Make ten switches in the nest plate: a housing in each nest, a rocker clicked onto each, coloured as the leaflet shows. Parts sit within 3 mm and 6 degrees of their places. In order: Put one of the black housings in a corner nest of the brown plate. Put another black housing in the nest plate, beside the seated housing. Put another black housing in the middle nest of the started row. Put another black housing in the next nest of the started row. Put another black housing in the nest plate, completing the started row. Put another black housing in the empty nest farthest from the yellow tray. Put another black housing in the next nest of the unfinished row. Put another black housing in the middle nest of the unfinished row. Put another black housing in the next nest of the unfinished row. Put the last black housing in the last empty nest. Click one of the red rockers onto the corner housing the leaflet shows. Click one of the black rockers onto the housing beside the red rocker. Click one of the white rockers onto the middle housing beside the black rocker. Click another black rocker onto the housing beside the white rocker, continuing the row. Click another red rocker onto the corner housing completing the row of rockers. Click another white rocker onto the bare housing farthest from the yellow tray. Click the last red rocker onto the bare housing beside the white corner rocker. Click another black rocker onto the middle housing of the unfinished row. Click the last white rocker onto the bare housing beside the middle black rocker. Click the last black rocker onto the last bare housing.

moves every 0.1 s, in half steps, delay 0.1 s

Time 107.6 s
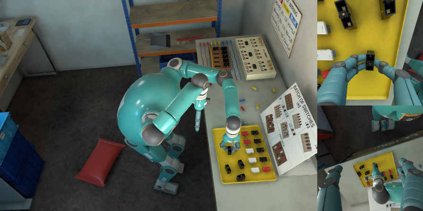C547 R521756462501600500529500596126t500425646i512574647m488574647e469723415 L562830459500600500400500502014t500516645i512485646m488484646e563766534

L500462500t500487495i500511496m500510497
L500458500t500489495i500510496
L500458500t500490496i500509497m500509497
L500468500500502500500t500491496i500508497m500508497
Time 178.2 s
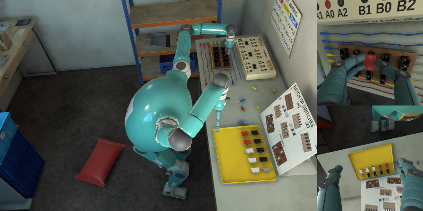C547 R542756459501600500518500598126t500425646i512574647m488574647e496723406 L594820667502596527494527404017t500517645i512484646m488483645e519758651

L494500611506500499500
L495500583506500499500
L498504553
L498512528
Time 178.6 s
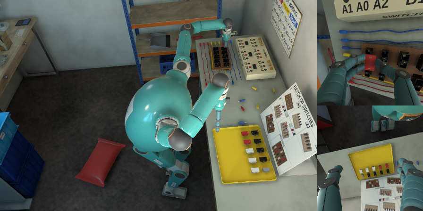C547 R542756459501600500518500598126t500425646i512574647m488574647e496723406 L592820688502595530493530405017t500517645i512484646m488483645e519758651

L500520509
L500518500502500499500
L499512498
L500506500
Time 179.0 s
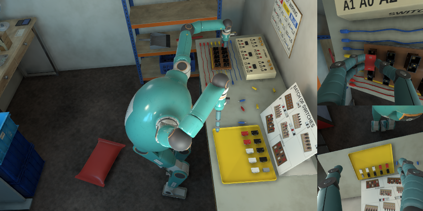C547 R542756459501600500518500598126t500425646i512574647m488574647e496723406 L592823690502595531493531405017t500517645i512484646m488483645e520758650

hold
hold
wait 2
L501504497500498500500
L501508497502496499500
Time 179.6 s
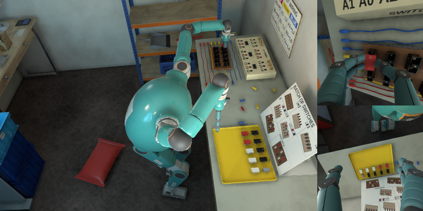C547 R542756459501600500518500598126t500425646i512574647m488574647e496723406 L592824690502595531494531405017t500517645i512484646m488483645e520758650

L502508499502496499500
L500508500
L500508500500498500500
L500506500
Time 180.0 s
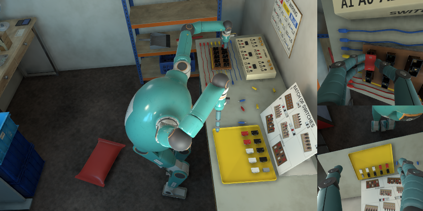C547 R542756459501600500518500598126t500425646i512574647m488574647e496723406 L592826690502595532496532405017t500517645i512484646m488483645e521758650

L501502502
L500502504
L500500504494500501500
L500500504487500502500
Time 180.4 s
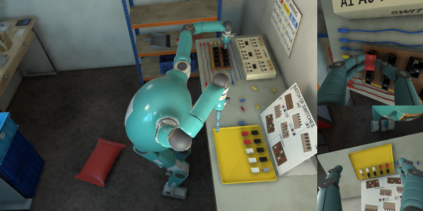C547 R542756459501600500518500598126t500425646i512574647m488574647e496723406 L592826691502595530496530405017t500517645i512484646m488483645e522758650

L501500506480500501500
L500500509474500502500
L502502508474500502500
L501504506476500501500
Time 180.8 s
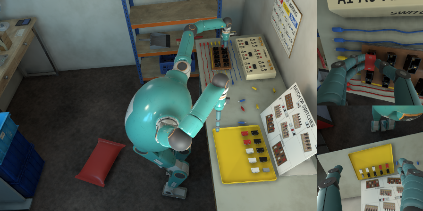C547 R542756459501600500518500598126t500425646i512574647m488574647e496723406 L592826692500599516496516401017t500517645i512484646m488483645e525759650

L501506502484500499500
L501506502491500500500
hold
L500502500
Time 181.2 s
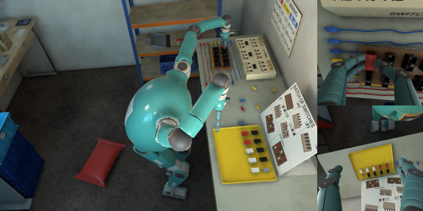C547 R542756459501600500518500598126t500425646i512574647m488574647e496723406 L593828692500600505496505400017t500517645i512484646m488483645e531760648

hold
hold
hold
L500506500
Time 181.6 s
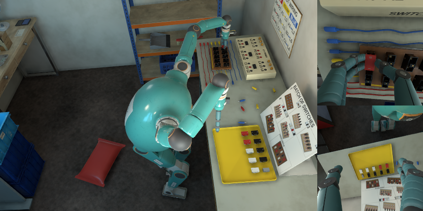C547 R542756459501600500518500598126t500425646i512574647m488574647e496723406 L593828692500600505496505400017t500517645i512484646m488483645e531760648

L500514500
L500516500i500524489m500523490
L500520500t500474487
L500522500
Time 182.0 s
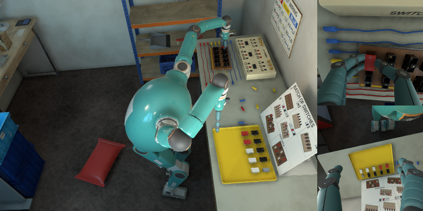C547 R542756459501600500518500598126t500425646i512574647m488574647e496723406 L592829692500600505496505400017t500517644i512483646m488482645e531760648

Lt500472485m500522491
L500512500
L500504500
L500498500
L500492500
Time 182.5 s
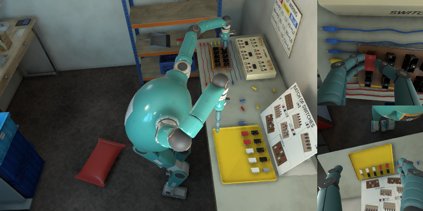C547 R542757459501600500518500598126t500425646i512574647m488574647e496723406 L592829692500600505496505400017t500516644i512483646m488482645e531760648

L502488499
L502488499
hold
hold
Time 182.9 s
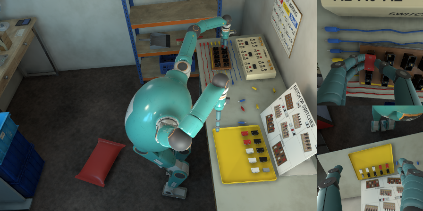C547 R542756459501600500518500598126t500425646i512574647m488574647e496723406 L592827692500600505496505400017t500516644i512483646m488482646e531760648

hold
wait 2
L500504500
L500508500t500478490i500518493m500517494
L500510500t500492497i500506498m500506498
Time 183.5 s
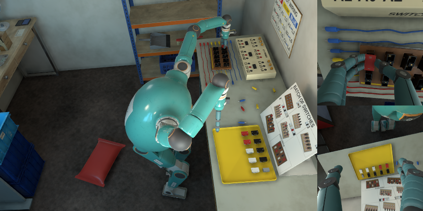C547 R542756459501600500518500598126t500425646i512574647m488574647e496723406 L592827692500600505496505400017t500516644i512483646m488482646e531760648

L500510500t500501500i500499500m500499500
Lt500502500i500498500m500498500
Lt500503500i500497500m500497500
Lt500504500i500496500m500496500
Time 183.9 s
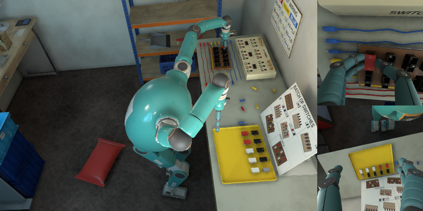C547 R542756459501600500518500598126t500425646i512574647m488574647e496723406 L592829692500600505496505400022t500519644i512481647m488480646e531760648

Lt500507500i500494500m500495500
Lt500506501
Lt500502501i500498500m500499501
L500494500t500502501i500498500m500499501
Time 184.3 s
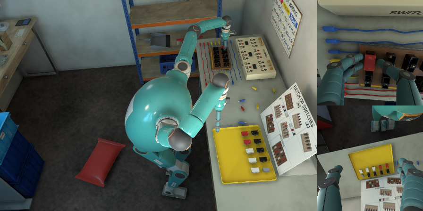C547 R542756459501600500518500598126t500425646i512574647m488574647e496723406 L592829692500600505496505400033t500525645i512476647m488475646e531760648

L500486500m500499500
L501472497t500502500m500499500
L501456493
L502456477
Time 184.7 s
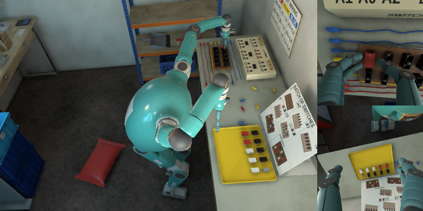C547 R542756459501600500518500598126t500425646i512574647m488574647e496723406 L593824691500600505496505400035t500527646i512474647m488475647e530760648

L503470449498500501500
L505486419
L506496393
L507498377
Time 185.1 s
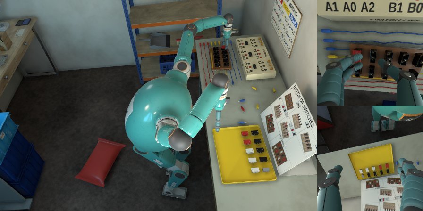C547 R542756459501600500518500598126t500425646i512574647m488574647e496723406 L593819678500600505496505400036t500527645i512474647m488474647e525758649

L509500372497498499500
L509502372
L509502372496500502500e509506500
L508500370496500502500
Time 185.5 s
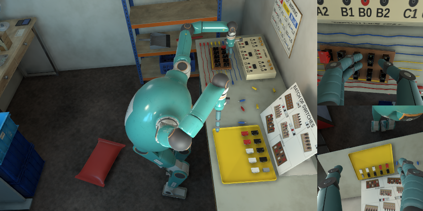C547 R542756459501600500518500598126t500425646i512574647m488574647e496723406 L595819651500600505497505400036t500527645i512474647m488474647e520757650

L509500369
L507502373
L509500372496498502500
L507500373
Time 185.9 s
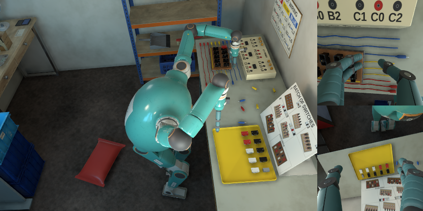C547 R542756459501600500518500598126t500425646i512574647m488574647e496723406 L597818624500600504497504400036t500527645i512474647m488474647e526757649

L507500373
L508500370
L508500370497500499500e573498463
L509502372e576494455
